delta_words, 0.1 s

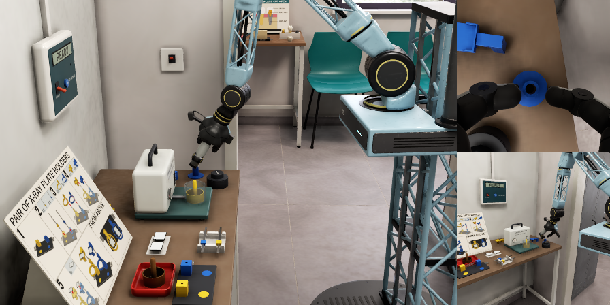R -116 735 1908, -48 86 16, 23 -5 97, 25, tips 0 -25 157, 30 123 158, 0 23 160, -30 124 157. Base. Camera 787, 0 35 94, 100 1 0

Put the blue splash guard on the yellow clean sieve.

R left 1 down 17 away 1 close 9t500505500i500502498m500495500r500500500 B500500500
